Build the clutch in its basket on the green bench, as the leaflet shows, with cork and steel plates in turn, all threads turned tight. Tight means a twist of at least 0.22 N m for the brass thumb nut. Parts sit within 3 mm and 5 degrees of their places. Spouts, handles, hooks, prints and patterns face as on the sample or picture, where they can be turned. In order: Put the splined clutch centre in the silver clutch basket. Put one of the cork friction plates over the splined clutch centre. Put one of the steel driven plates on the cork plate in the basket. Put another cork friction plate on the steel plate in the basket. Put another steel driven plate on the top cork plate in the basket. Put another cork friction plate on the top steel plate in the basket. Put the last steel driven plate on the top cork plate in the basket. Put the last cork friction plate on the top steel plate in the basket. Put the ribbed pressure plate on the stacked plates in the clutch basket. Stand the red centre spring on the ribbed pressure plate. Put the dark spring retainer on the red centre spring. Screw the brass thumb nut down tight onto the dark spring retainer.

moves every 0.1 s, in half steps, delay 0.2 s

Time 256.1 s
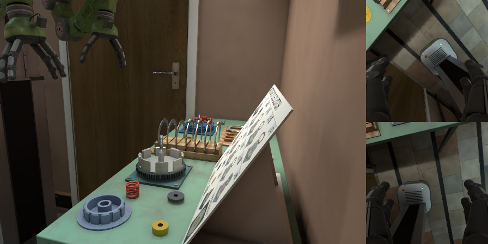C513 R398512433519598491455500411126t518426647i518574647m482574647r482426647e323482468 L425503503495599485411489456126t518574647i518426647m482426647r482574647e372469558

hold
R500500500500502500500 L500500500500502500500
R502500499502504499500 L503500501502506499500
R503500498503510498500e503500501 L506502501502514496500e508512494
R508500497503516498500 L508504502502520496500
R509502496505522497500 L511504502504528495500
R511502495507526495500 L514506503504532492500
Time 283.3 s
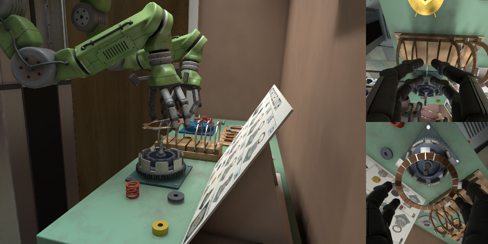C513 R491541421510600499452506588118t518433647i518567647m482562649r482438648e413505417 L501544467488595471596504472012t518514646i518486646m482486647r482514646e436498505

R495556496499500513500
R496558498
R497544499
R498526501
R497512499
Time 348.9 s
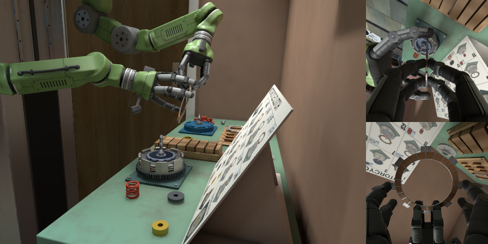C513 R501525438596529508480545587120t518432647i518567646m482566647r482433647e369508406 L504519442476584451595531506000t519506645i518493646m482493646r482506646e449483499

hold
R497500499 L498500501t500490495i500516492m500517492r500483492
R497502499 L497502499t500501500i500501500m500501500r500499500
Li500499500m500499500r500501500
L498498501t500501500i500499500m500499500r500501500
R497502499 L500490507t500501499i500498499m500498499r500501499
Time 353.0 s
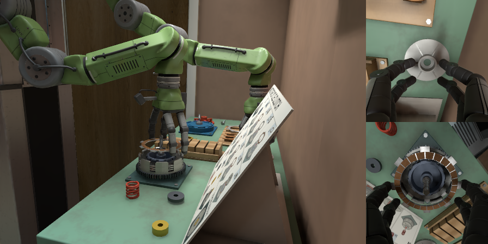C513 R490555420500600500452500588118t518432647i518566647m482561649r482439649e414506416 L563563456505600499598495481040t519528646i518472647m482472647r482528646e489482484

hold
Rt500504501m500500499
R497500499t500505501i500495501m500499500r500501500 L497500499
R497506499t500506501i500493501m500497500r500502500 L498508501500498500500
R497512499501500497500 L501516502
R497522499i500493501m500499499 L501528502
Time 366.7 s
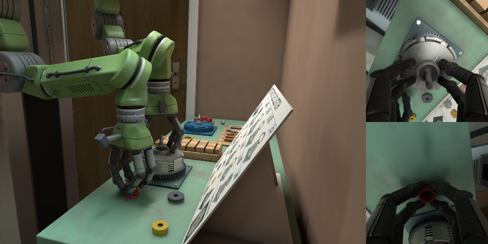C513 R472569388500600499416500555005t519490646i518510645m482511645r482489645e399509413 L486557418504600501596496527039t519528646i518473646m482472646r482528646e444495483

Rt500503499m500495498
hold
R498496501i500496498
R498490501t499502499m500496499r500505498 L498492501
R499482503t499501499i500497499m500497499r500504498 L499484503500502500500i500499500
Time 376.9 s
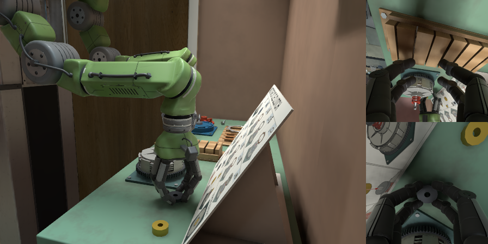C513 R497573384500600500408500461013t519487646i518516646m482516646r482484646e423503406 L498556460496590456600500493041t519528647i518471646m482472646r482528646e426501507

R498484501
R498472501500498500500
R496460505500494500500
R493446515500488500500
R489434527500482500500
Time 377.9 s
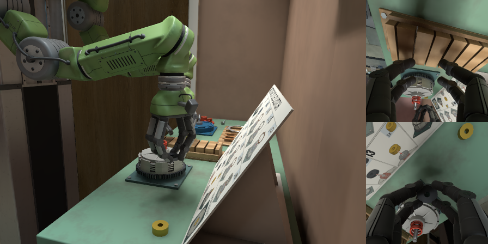C513 R493549397501600499419501441013t519487646i518516646m482516646r482485646e417501411 L498556460496590456600500493041t519528647i518471646m482472646r482528646e426501507

R473472574501474502500
R477488565501478502500
R482498551501482502500
R488502535501488502500
R492502520500492500500
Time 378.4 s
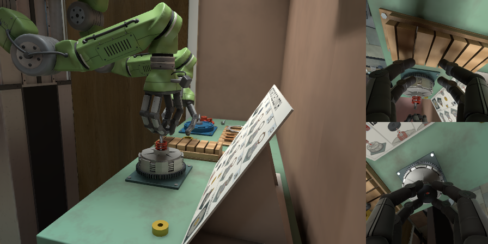C513 R487543415501600499434500424013t519487646i518516646m482516646r482484646e412499415 L498556460496590456600500493041t519528647i518471646m482472646r482528646e426501507

R496502508
hold
hold
R498506501501500502500
R499516503
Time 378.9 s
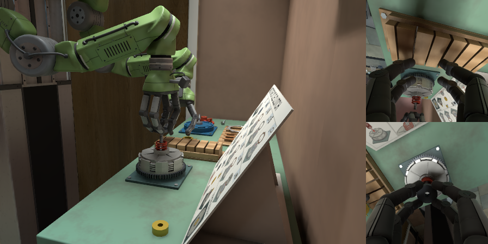C513 R486543418501600499437500422013t519487646i518516646m482516646r482484646e411499416 L498556460496590456600500493041t519528647i518471646m482472646r482528646e426501507

R501526502
R500528500
R497524499t499505498r500509496
R498514501502500499500
hold
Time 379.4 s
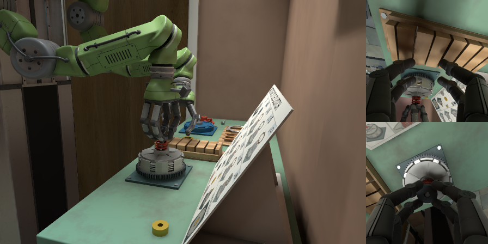C513 R486549418500600500437500422012t519487646i518516646m482516646r482485646e411501416 L498556460496590456600500493041t519528647i518471646m482472646r482528646e426501507

hold
hold
Rr500507498
hold
hold
R497502502
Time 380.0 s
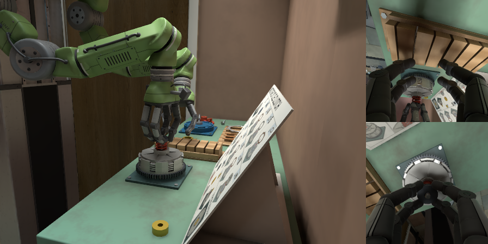C513 R486550418500600500437500422013t519487646i518516646m482516646r482485645e411502416 L498556460496590456600500493041t519528647i518471646m482472646r482528646e426501507

hold
R495502503
R494502502
R494504499
hold
R496502498
R499502498
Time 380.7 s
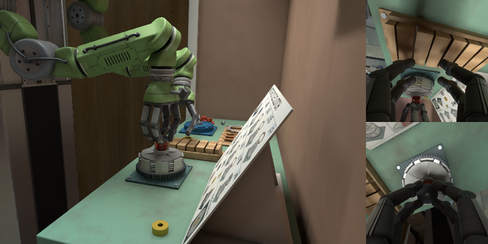C513 R486550418500600500437501422013t519487646i518516646m482516646r482485645e411502416 L498556460496590456600500493041t519528647i518471646m482472646r482528646e426501507

R502502499
R501502502
hold
R498502504
hold
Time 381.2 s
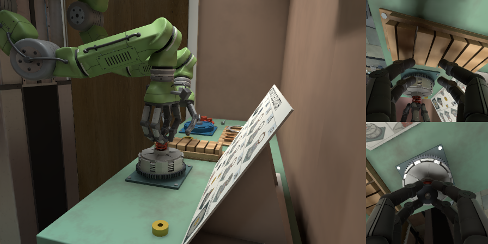C513 R487550418500600500437500422013t519487646i518516646m482516646r482485645e411502416 L498556460497590456600500493041t519528647i518471646m482472646r482528646e426501507

R497502502
hold
R496502501
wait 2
Rt500504499i500493498m500493498r500505499
Rt500501499i500498499m500498499r500502499
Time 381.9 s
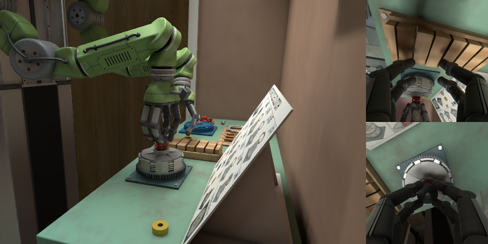C513 R486550418500600500437500422013t519487646i518516646m482516646r482485645e411502416 L498556460496590456600500493041t519528647i518471646m482472646r482528646e426501507

R498504501t500499500i500501500m500501500r500499500
Rt500499500i500501500r500499500
Rt500498500i500502500m500502500r500498500
Rt500497500i500502500m500502500r500497500
Rt500492500i500505500m500506500r500494500
Rt499488500i500509500m500510500r500491501
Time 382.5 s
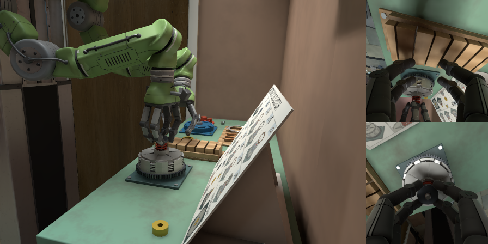C513 R487550418500600500437500422018t519485646i518519647m482518646r482483646e411502416 L498556460496590456600500493041t519528647i518471646m482472646r482528646e426501507

R497498499t499491500i500507500m500508500r500493501
Ri500504500m500504500
hold
Rm500499500r500499500
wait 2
R498494501t500505500i500495500m500496500r500505500
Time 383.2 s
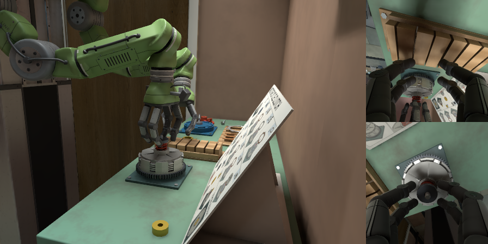C513 R486550418500600500437500422037t518474646i518526647m482526646r482475646e411502416 L498556460496590456600500493041t519528647i518471646m482472646r482528646e426501507

R498486497500498500500m500496500
R498476487500494500500i500495500m500496500
R501470473500488500500i500496499r500503499
R501466453500482500500t500505499i500491498m500492498r500508498
R502470436500478500500t500501500i500498500m500499500r500501500
R502486418500476500500t500504499i500495499m500495499r500505499
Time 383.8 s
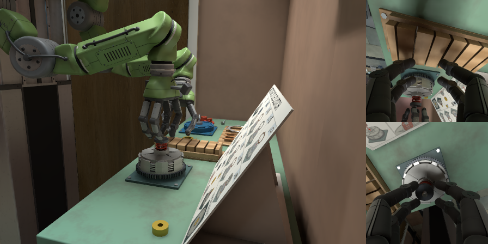C513 R487545414500600501443500418026t518479646i518521646m482522646r482480646e412499414 L498556460496590456600500493041t519528647i518471646m482472646r482528646e426501507

R502504408498474501500t500498501i500504501m500502501r500496501
R503524403498472501500
R505538402500472500500
R505550405499474498500
R505554405499474498500
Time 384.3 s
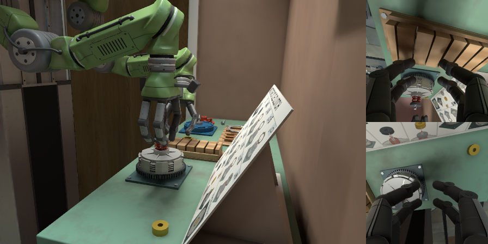C513 R488544393499600501461500408023t518480647i518519646m482519646r482481646e415497410 L498556460497590456600500493041t519528647i518471646m482472646r482528646e426501507

R505554405499472498500
R504552407497474499500
R502546421497478499500
R503536437498482497500
R500524458498488497500
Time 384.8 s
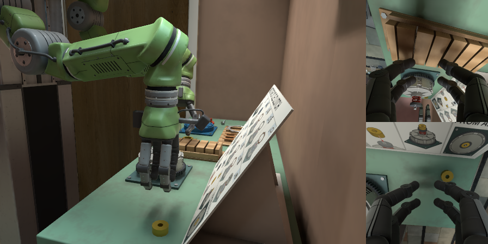C513 R490559367499600501486501401025t518479647i518520647m482520646r482479646e421497401 L498556460497590456600500493041t519528647i518471646m482472646r482528646e426501507

R500514476499492498500
R499506491
R499500498
hold
hold
